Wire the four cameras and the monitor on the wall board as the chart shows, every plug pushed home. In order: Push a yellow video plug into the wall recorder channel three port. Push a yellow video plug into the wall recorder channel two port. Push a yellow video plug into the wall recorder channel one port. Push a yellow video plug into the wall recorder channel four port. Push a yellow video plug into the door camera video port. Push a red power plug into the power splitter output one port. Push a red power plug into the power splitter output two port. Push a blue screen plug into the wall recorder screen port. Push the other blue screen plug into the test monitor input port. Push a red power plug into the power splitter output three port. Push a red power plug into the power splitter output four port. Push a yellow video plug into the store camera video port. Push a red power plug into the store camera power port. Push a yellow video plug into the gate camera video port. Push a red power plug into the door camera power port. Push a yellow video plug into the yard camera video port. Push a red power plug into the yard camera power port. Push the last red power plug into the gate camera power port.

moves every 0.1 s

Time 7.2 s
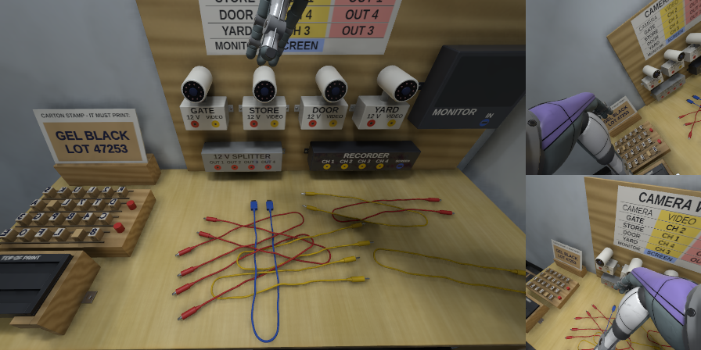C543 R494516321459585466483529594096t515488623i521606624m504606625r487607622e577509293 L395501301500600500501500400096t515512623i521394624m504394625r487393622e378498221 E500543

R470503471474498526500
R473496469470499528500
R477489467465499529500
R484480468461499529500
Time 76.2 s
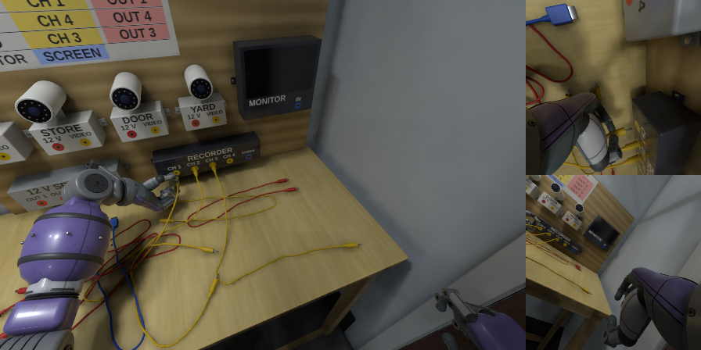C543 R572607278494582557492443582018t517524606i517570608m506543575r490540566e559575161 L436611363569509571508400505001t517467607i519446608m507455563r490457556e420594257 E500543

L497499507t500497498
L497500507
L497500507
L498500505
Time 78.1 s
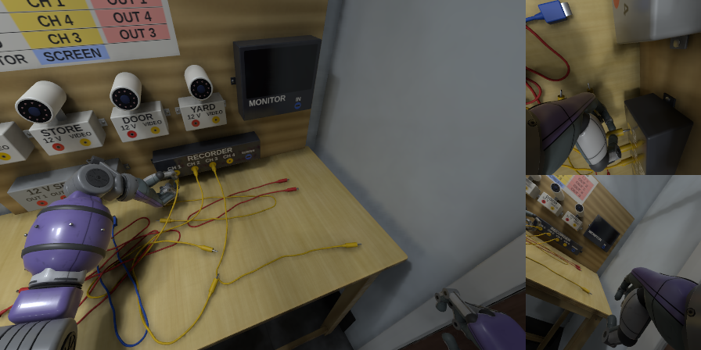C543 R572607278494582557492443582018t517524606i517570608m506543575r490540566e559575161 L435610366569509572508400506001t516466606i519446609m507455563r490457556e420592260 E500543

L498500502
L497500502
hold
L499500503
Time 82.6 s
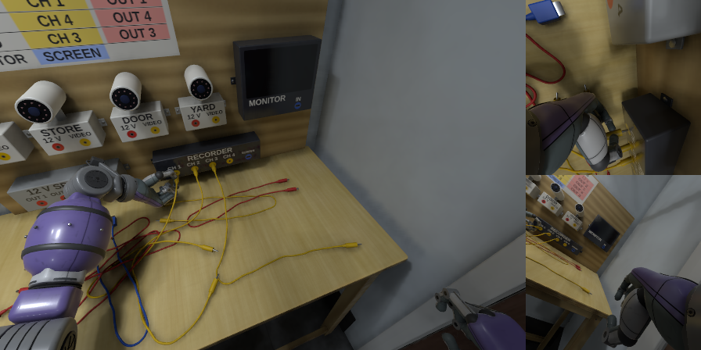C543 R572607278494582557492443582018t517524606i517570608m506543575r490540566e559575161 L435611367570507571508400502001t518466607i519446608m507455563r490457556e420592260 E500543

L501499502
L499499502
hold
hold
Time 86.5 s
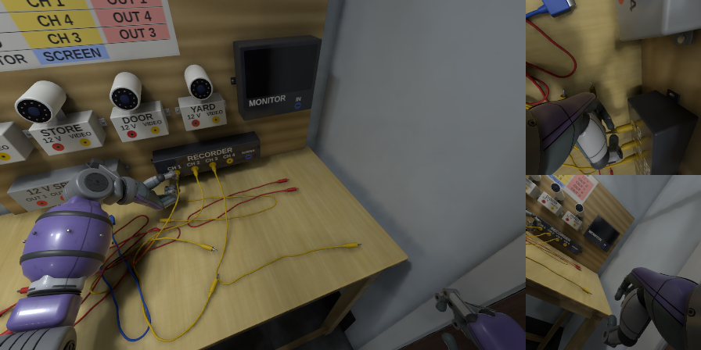C543 R572607278494582557492443582018t517524606i517570608m506543575r490540566e559575161 L436610364570507571508400503003t518467606i518441608m506457574r490460566e420593258 E500543

Lt500498500i500505500
Lt500497500i501505500
Lt500497500i500499500
Lt500497500i500499500
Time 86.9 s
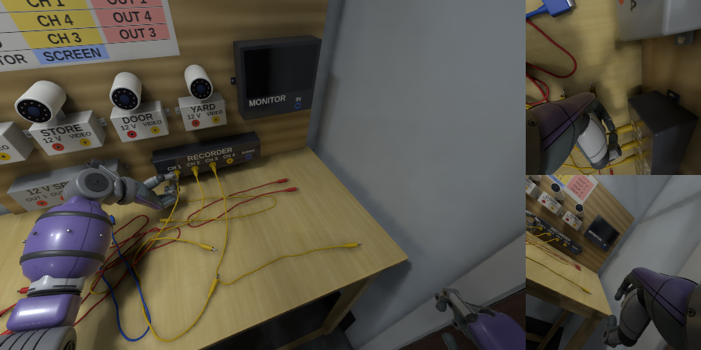C543 R572607278494582557492443582018t517524606i517570608m506543575r490540566e559575161 L436610364570507571508400503000t518463607i519444608m506457574r490460566e420593258 E500543

Lt500497500
Lt500497500
Lt500496500
Lt500498498i500504498
Lt501494496i501508496m500500497r500500497
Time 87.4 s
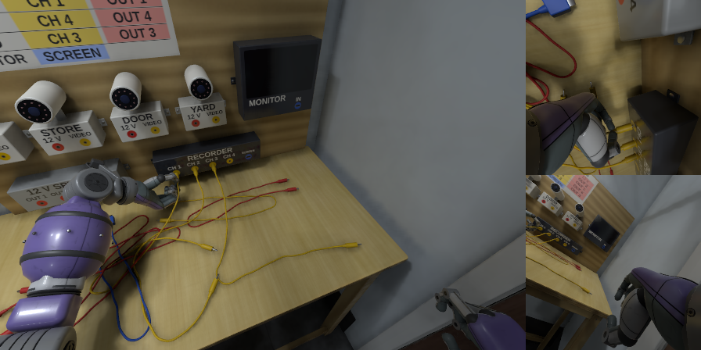C543 R572607278494582557492443582018t517524606i517570608m506543575r490540566e559575161 L436610364570507571508400503000t517461607i518443608m506456574r490460566e420593258 E500543

Lt501490494i502512494
Lt501490494i502511494m500500497r500500497
Lm500500497r500500497
Lt501491495i502509495m500500497r500500497
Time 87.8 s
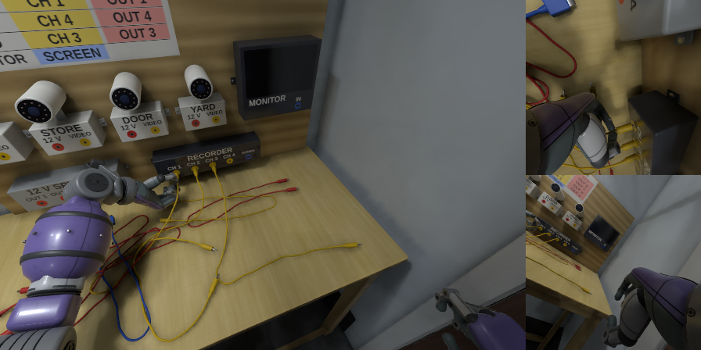C543 R572607278494582557492443582018t517524606i517570608m506543575r490540566e559575161 L436610364570507571508400503000t517461606i519445608m506456570r490460562e420593258 E500543

Lt501495497i501506497m500500497r500500497
Li501505497m500500497r500500497
L500500502m500500497
L499499503m500500497r500499497
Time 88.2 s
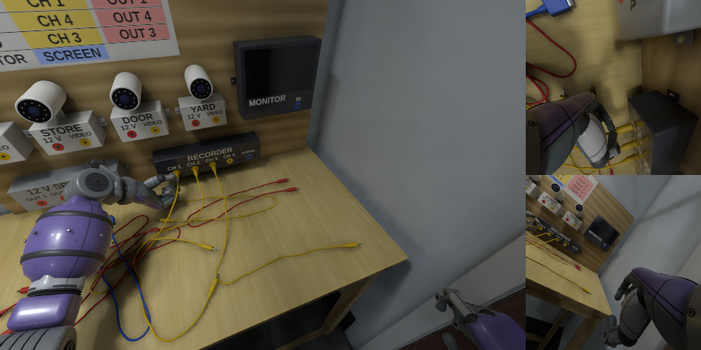C543 R572607278494582557492443582018t517524606i517570608m506543575r490540566e559575161 L436610365571507571508400503000t517461606i519445608m507456566r490460559e420593258 E500543

L498499504t501494497i501506497m500500497
L498499505t501493496i501507496m500499498
L498499506t502492496i502508496m500499498r500499499
L497498507t502491495i502509495
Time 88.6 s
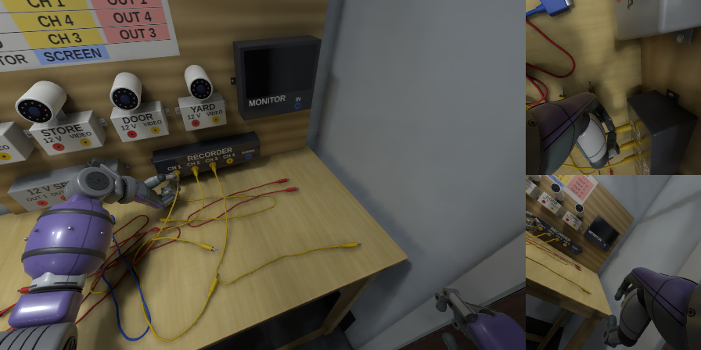C543 R572607278494582557492443582018t517524606i517570608m506543575r490540566e559575161 L436610365571507570507400503000t516461606i519445608m507456563r490458557e420593259 E500543

L496497507t503490494i502510494r499499499
L496497508t503489494i502511494
hold
L497499506r500499500
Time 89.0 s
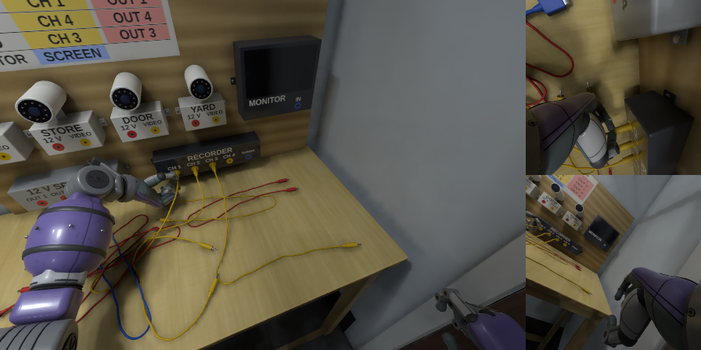C543 R572607278494582557492443582018t517524606i517570608m506543575r490540566e559575161 L436610366571507570507400503000t516461606i519445608m507455563r489457556e420592260 E500543

hold
hold
L499499502t502490494i502510494
L500499500500500499500t502496497i501504497m500501503r500502503
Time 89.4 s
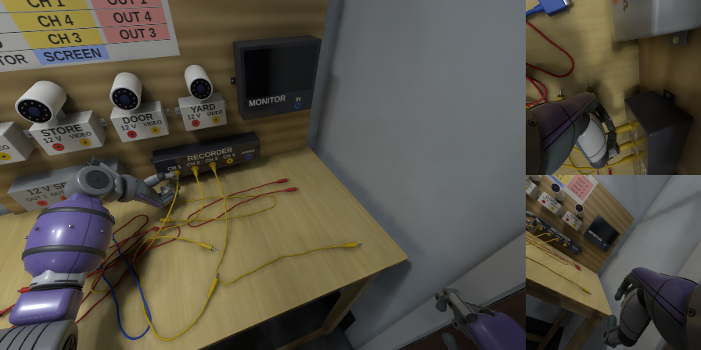C543 R572607278494582557492443582018t517524606i517570608m506543575r490540566e559575161 L436610366570507571507400503000t516461606i519445608m507455563r489457556e420592260 E500543

L501500500t501506501i499495499m500501508r501503506
L500500499t501512502i499489500m500500508r500501507
L495499493t501513503i499488501m500500507r500502508
L491498485t500509501i499493501m500500505r500501507
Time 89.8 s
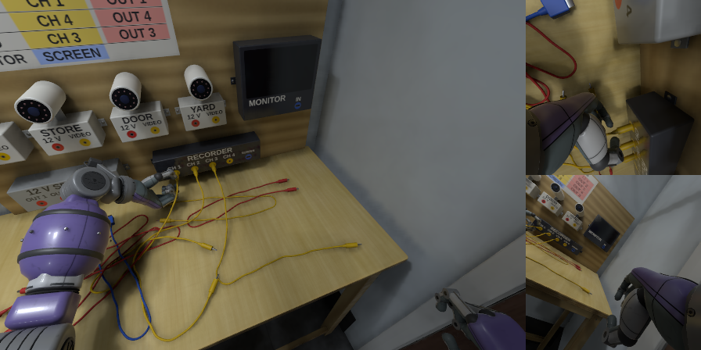C543 R572607278494582557492443582018t517524606i517570608m506543575r490540566e559575161 L435610364571507571507400503012t518472608i518434608m507456572r490460565e419593258 E500543

L490493474t500502499r500501504e487506476
L492487467501501501500r500500501
L495482462503503504500r500500499
L497479462506507508500
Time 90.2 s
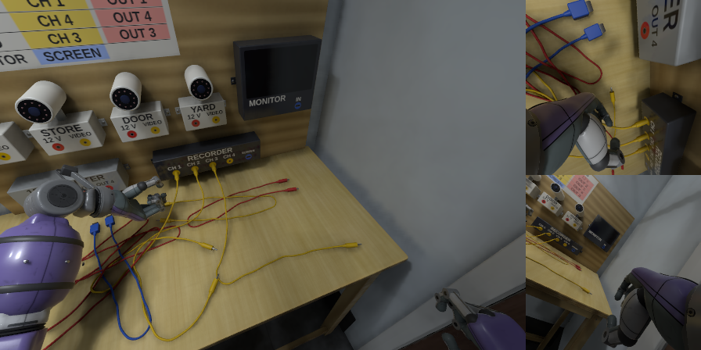C543 R572607278494582557492443582018t517524606i517570608m506543575r490540566e559575161 L432603349572508569511401500013t517473607i517433608m507457574r490460567e414596246 E500543

L496483473510512513500
L494488485513516518500
L493491492515517519500
L493491493516518520500
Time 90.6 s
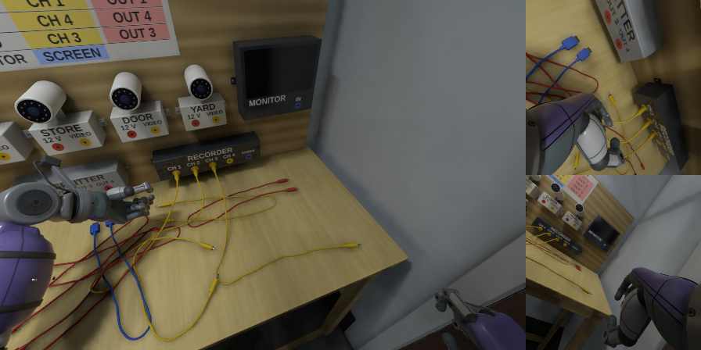C543 R572607278494582557492443582018t517524606i517570608m506543575r490540566e559575161 L430599342582516555532407479013t517473607i517433608m507457574r490460567e407593239 E500543

L494491492515517521500
L495492492514516520500
L494491493515517520500
L494491493515517520500
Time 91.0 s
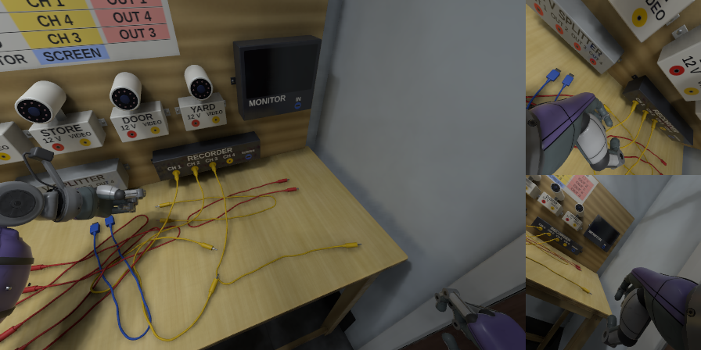C543 R572607278494582557492443582018t517524606i517570608m506543575r490540566e559575161 L427595337586534537550432447013t517473607i517433608m507457574r490460567e400590235 E500543

L495491492515517520500
L496491492515517520500
L496491491515517520500
L496491491515517520500
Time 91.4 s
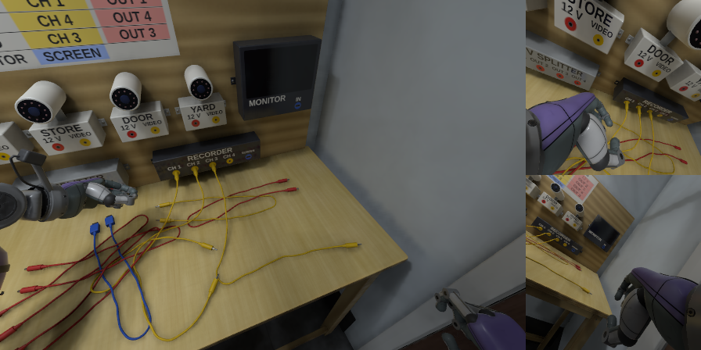C543 R572607278494582557492443582018t517524606i517570608m506543575r490540566e559575161 L425592333581554525549462422013t517473607i517433608m507457574r490460567e395585231 E500543

L495491491515517521500
L496491492515517520500
L496491492515517520500
L497492491514516519500
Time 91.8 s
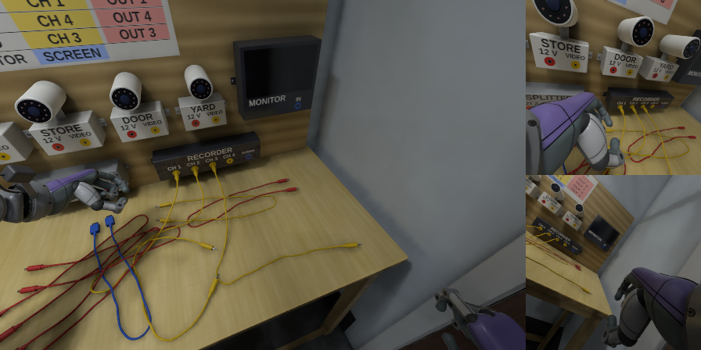C543 R572607278494582557492443582018t517524606i517570608m506543575r490540566e559575161 L423589329566572520533496406013t517473607i517433608m507457574r490460567e390581227 E500543

L497491490515517520500
L496492490515517520500
L496492490515517520500
L497492490515517520500
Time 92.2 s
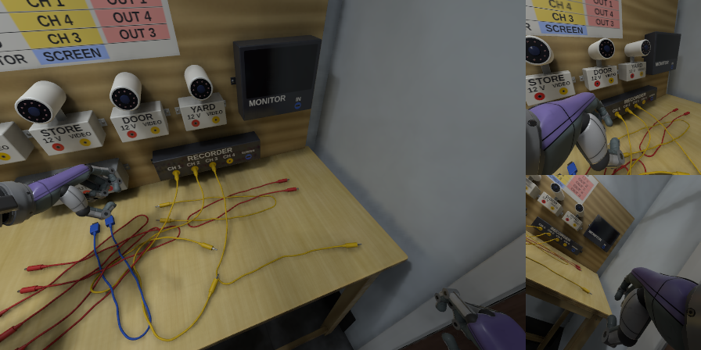C543 R572607278494582557492443582018t517524606i517570608m506543575r490540566e559575161 L421586325547585523506524403013t517473607i517433608m507457574r490460567e387577221 E500543

L497492490515517520500
L497493490514516520500
L497493490514516520500
L497494490513516518500
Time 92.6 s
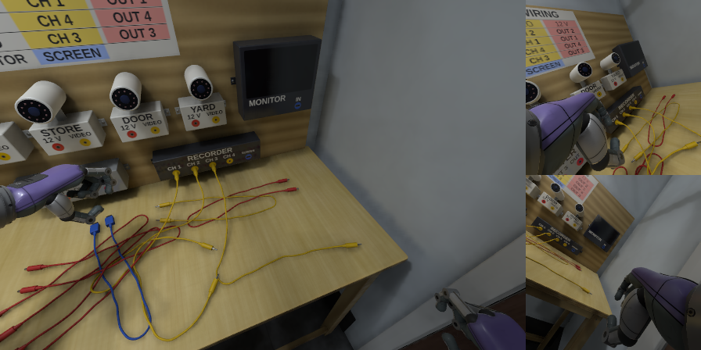C543 R572607278494582557492443582018t517524606i517570608m506543575r490540566e559575161 L419583321527590533473540413013t517473607i517433608m507457574r490460567e385573216 E500543

L498495492510512514500
L498497495507508509500
L499499498504504505500
hold
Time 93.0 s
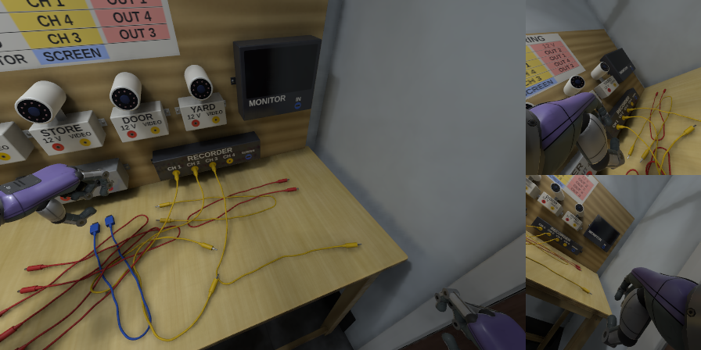C543 R572607278494582557492443582018t517524606i517570608m506543575r490540566e559575161 L418581319520590539459544420013t517473607i517433608m507457574r490460567e384572213 E500543

hold
B500500501
B501498509
B504495525
L501500500 B506491542
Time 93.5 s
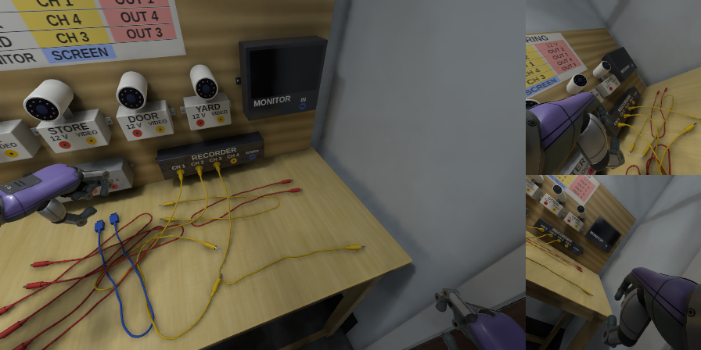C543 R572607278494582557492443582018t517524606i517570608m506543575r490540566e559575161 L418582319520590539459544420013t517473607i517433608m507457574r490460567e385572214 E500543

B508488555
B510486562
B510486565
B509487562
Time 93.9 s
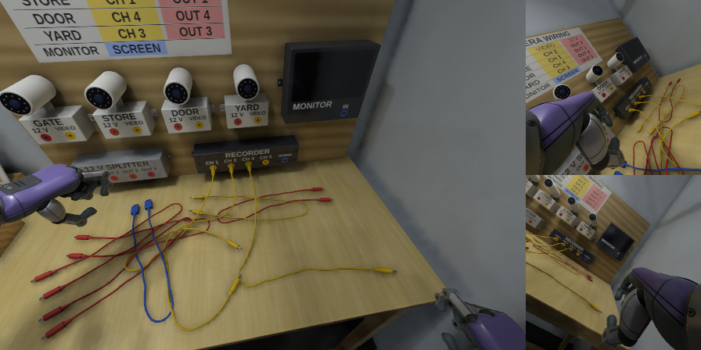C543 R572607278494582557492443582018t517524606i517570608m506543575r490540566e559575161 L418581319520590539459544420013t517473607i517433608m507457574r490460567e384572213 E500543

B508488554
B506491542
B504494527
B502498510
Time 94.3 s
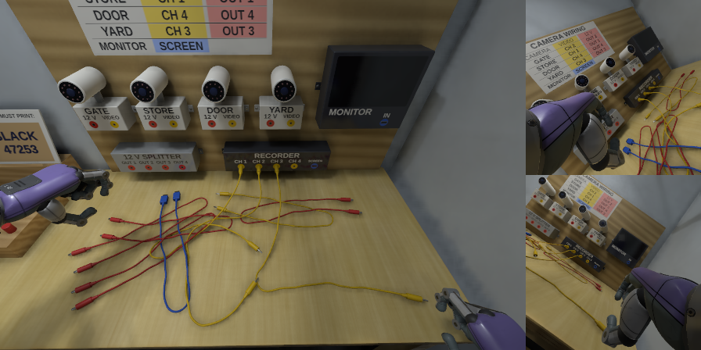C543 R572607278494582557492443582018t517524606i517570608m506543575r490540566e559575161 L418581319520590539459544420013t517473607i517433608m507457574r490460567e384573213 E500543

hold
hold
hold
hold
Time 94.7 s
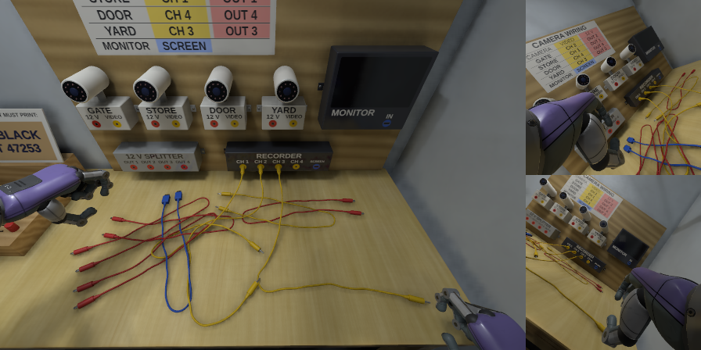C543 R572607278494582557492443582018t517524606i517570608m506543575r490540566e559575161 L418582319520590539459544420013t517473607i517433608m507457574r490460567e384572213 E500543

hold
hold
Re505497499
Re522486496
